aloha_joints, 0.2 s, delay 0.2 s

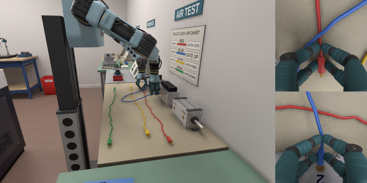R joints 60 6 -96 69 63 -71 -23, 438 21 58, 2 0 -100, -5 100 0, 0, tips 18 -5 132, 19 10 133, -19 11 131, -19 -13 131. L joints 62 51 -108 93 67 -52 50, 402 264 16, 0 0 -100, -100 3 0, 0, tips 19 7 132, 19 -9 132, -19 -12 130, -19 13 131. Torso joints 919. Base. Camera 155 -936 418, 16 93 -33, 98 -17 0
[1.090, 0.898, -1.889, 1.616, 1.163, -0.916, 0.880, 0.00, 0.019, 0.007, 0.132, 0.019, -0.009, 0.132, -0.019, -0.012, 0.130, -0.019, 0.013, 0.131, 1.043, 0.103, -1.676, 1.206, 1.095, -1.245, -0.405, 0.00, 0.018, -0.005, 0.132, 0.019, 0.010, 0.133, -0.019, 0.011, 0.131, -0.019, -0.013, 0.131, 0.919, 0.000, 0.000, 0.000]

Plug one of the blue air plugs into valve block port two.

[1.086, 0.891, -1.890, 1.602, 1.165, -0.912, 0.877, 0.00, 0.019, -0.016, 0.120, 0.019, 0.022, 0.112, -0.019, 0.016, 0.116, -0.019, -0.014, 0.116, 1.045, 0.087, -1.668, 1.165, 1.105, -1.242, -0.433, 0.00, 0.018, 0.017, 0.120, 0.019, -0.023, 0.113, -0.019, -0.017, 0.115, -0.019, 0.014, 0.116, 0.919, 0.000, 0.000, 0.000]
